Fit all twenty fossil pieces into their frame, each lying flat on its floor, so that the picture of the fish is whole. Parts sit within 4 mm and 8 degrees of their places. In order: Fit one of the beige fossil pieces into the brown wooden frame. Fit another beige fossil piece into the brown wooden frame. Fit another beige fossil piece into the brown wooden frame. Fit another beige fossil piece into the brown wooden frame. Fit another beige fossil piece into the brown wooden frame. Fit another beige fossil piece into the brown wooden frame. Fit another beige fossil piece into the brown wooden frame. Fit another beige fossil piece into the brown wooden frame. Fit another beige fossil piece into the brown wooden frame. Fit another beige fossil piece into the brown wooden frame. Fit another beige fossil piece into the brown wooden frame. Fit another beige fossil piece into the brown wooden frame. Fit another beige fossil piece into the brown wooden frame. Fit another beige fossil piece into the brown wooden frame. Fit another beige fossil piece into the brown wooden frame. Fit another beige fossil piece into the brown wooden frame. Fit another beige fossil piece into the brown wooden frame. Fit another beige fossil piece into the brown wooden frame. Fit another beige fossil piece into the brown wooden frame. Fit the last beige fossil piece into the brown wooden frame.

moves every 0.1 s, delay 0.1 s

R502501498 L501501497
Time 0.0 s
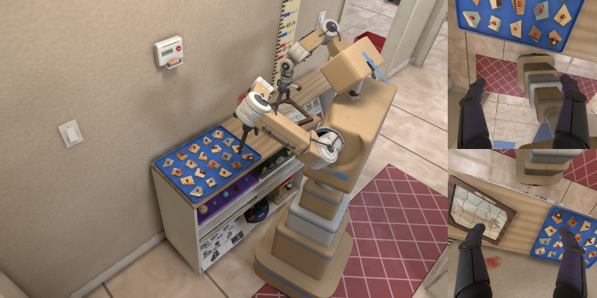C545 R576748590500600500445500417126t500426646i500574647e621663609 L529749519500600501555499583126t500575646i500426647e525664460

hold
R501502495498499500500
R502505492494498500500
R504509489490497501500e510523525
R505511487487497502500e513531531
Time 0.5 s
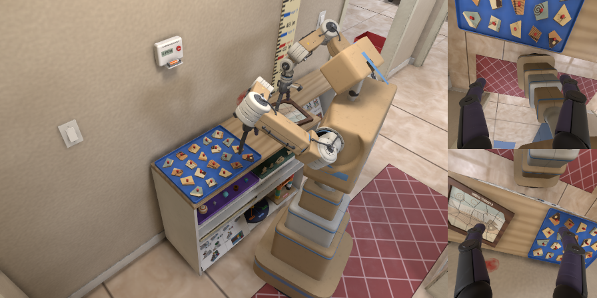C545 R576750588500600495447495416126t500426646i500574647e622664611 L529749519500600501555500583126t500575646i500426647e525664460

R506513487484497503500e518536534
R507514487481497504500e524542536
R508513489479498505500e531546536
R510513494479499507500e539551535
R512513501480501509500e548553533
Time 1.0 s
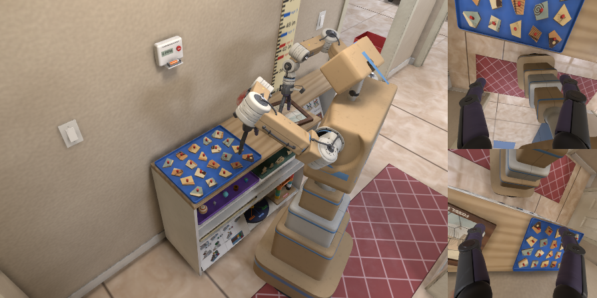C545 R579756583494593464452465419126t500426646i500574647e630681626 L529749518500600501555500583126t500575646i500426647e525664460

R515512509482504511500e557550527
R519513519485507512500e565547519
R525514528489509512500e571540510
R533516536494511511500e576529501
R541516543499512509500e576519493
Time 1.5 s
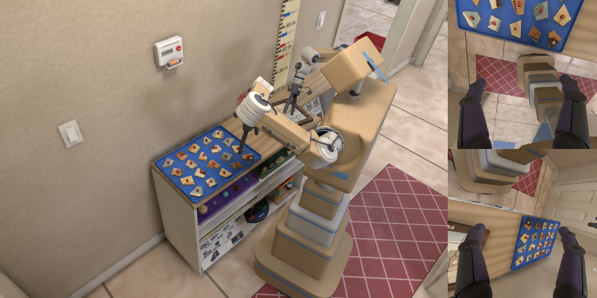C545 R588762592471577443455436437126t500426646i500574647e659704637 L529749519500600501555500583126t500575646i500426647e525664460

R549515547506512507500e573502487
R556512549511510504500e566487481
R561507548515508501500e557478478
R566502545518505496500e546470475
R568498536519502491500e532459477
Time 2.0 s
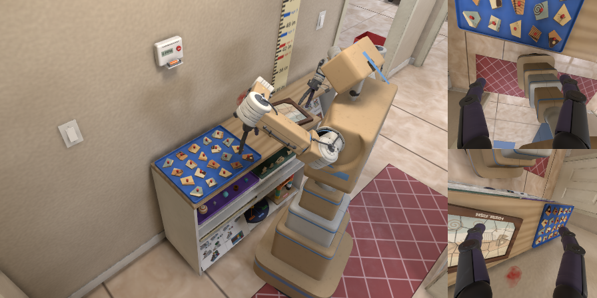C545 R616768618455581462450442435126t500426646i500574647e697702628 L529749518500600501555500583126t500575646i500426647e525664459

R566494527518499487500e517453480
R561489521517497485500e506453482
R554485517515494485500e496457486
R545483512513492485500e487462491
R536482509512491485500e481465495
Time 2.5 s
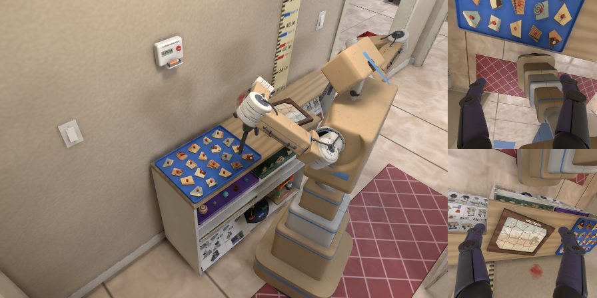C545 R647763632476596486445475420126t500426646i500574647e710675613 L529749518500600500555500583126t500575646i500426647e525664460

R528484506510491486500e476471500
R521486504507492488500e476477503
R515488502505494491500e478484505 L501501497
R509491500504495494500e481490508
R505495499502497496500
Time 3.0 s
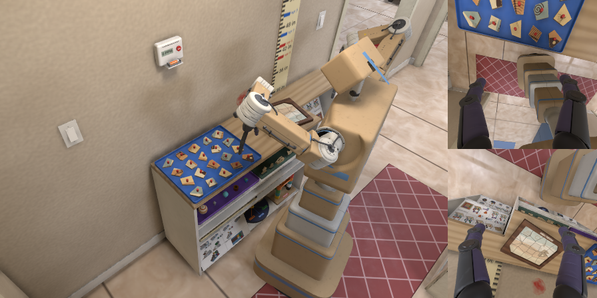C545 R660756636498600498453498412126t500426646i500574647e704658605 L529749519500600501555500583126t500575646i500426647e525664460

hold
hold
hold
B500500501
B501503508
B502508522
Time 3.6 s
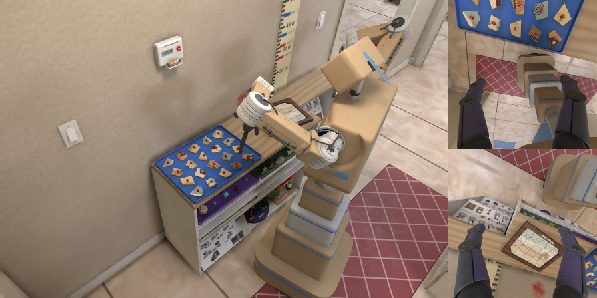C545 R661756636500600499455500411126t500426646i500574647e702656605 L529749518500600501555500583126t500575646i500426647e525664460

B503513538
B503518552
B504522562
R499499496 B505524569
B506525574
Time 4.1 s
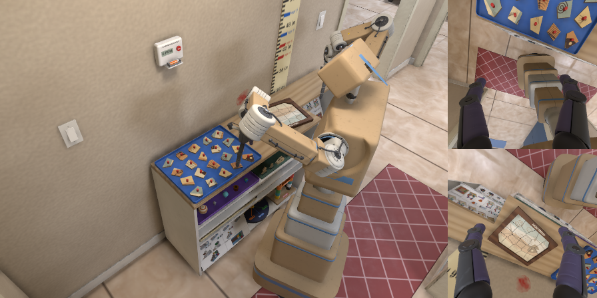C545 R636756634500600500469500405126t500426646i500574647e681655609 L522749498500600501542500591126t500575646i500426647e527664439

B505525573
B504524568
B504521558
B504516547
B503511532
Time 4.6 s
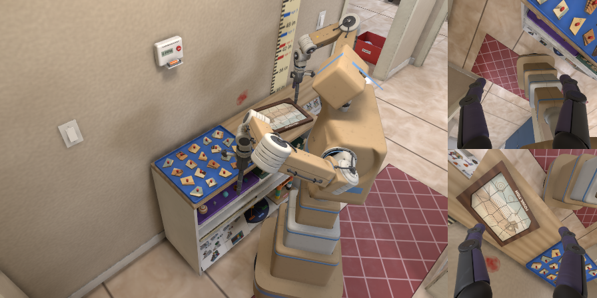C545 R596755622501600500492500400126t500426646i500574647e645656609 L518749463499600501519499598126t500575646i500426647e537664407

B501506517
B502504511
B505505520
B508510536
B511514551
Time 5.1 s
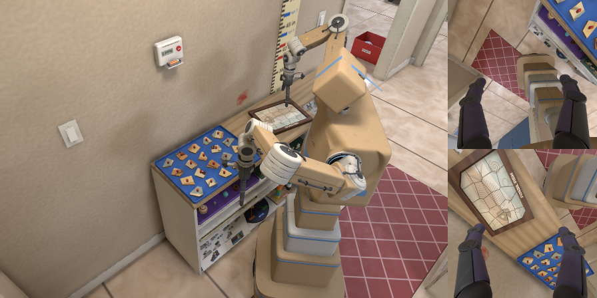C545 R583756617500600499501499400126t500426646i500574647e632656607 L519748452499600500511500599126t500575646i500426647e542664397

B514518563
B515520570
B515520572
B516520573
B515519567
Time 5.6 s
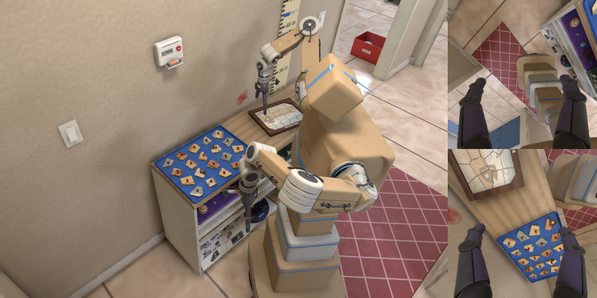C545 R546755597501600500523500403126t500426646i500574647e597655599 L520749422499600500489500599126t500575646i500426647e555664374

B513517557
B510513543
B506507526
hold
hold
